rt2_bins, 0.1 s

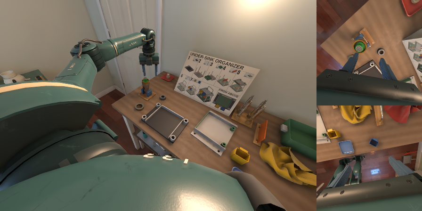R 319 -359 297, 0 0 -100, 0 -100 0, 110. L 542 465 192, 1 0 -100, 64 -77 1, 62. Base. Head 38 47. Camera 92 49 546, 54 42 -73, 62 -79 0

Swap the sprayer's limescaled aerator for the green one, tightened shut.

0 128 128 128 128 128 128 0 134 113 119 128 128 138 112 128 128 128 128 128
